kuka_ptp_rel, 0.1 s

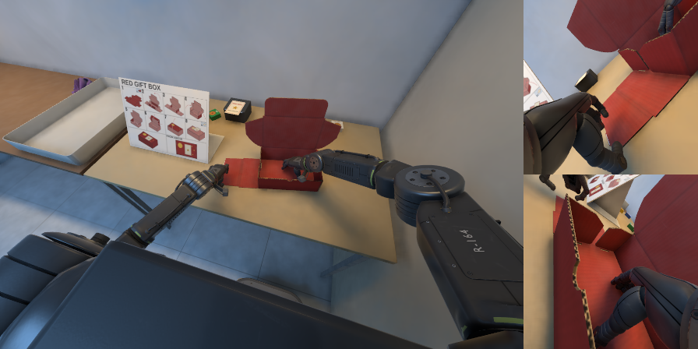R joints 74 8 -118 54 106 -19 -16, 591 25 794, 2 0 -100, 57 82 1, 81, tips 13 -11 103, 18 89 104, 3 90 105, -10 90 102, -24 88 86. L joints -5 37 -15 108 8 -47 35, 484 286 803, 22 1 -98, -97 -5 -22, 28, tips 13 -11 90, 13 -67 92, 5 -36 62, -9 -34 55, -18 -33 50. Torso joints 762. Base. Head 16 54. Camera 117 21 1423, 56 16 -81, 28 -96 0

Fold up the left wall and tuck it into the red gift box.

R: GRIP(72.3)
